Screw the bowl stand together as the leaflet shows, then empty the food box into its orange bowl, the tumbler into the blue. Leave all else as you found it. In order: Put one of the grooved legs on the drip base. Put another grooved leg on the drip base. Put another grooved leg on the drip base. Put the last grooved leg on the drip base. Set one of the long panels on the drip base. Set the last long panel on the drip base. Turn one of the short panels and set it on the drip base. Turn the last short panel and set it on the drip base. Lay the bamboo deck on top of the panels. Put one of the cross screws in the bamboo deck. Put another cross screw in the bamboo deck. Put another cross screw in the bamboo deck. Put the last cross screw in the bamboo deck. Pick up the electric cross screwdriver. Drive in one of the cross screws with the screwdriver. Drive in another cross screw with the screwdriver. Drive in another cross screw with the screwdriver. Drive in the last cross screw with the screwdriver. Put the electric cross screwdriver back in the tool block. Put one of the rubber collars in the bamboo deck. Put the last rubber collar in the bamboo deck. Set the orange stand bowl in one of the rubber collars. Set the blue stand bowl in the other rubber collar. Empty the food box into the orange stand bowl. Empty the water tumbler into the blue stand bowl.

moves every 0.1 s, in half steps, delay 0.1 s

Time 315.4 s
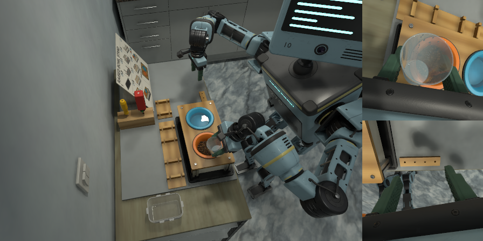C554 R517699471501600499462501593068e542667541 L528700360442582501483486597055e609671300

L496522387479500524500e580524457
L497540397482498521500e575532465
L498558410483498519500e568538471
L497582437488500515500e546544486
L498600465493500509500e528550494
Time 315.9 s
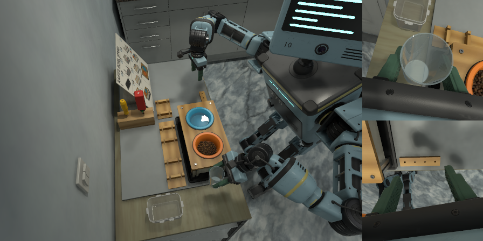C554 R517699470501600499462501593068e542667541 L527711336428569490483497599055e625678292

L498606484e515550499
L500602494e504548505
L500580500e501534504
L501560502
L501536502
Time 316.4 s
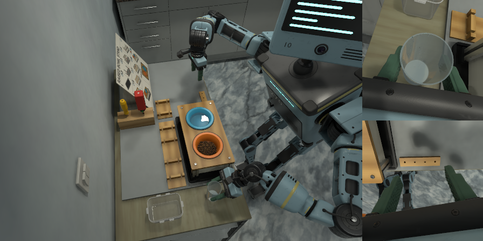C554 R517699470501600499462501593068e542667541 L526736333426567489483498599055e628690292

L500522500
L500510500
hold
hold
hold
